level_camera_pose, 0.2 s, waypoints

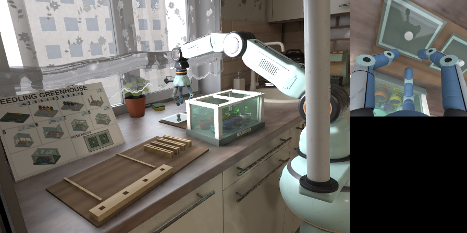R 20 291 1246, -2 100 2, 80 0 61, 39, tips 0 -28 147, 24 13 147, -24 14 147. Base. Camera 397, -2 28 96, 100 7 0
R505573561498600502580500561039t500500500i500500500m500500500 B500500500

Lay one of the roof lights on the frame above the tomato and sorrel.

R499578565497600503580500561039m500500499
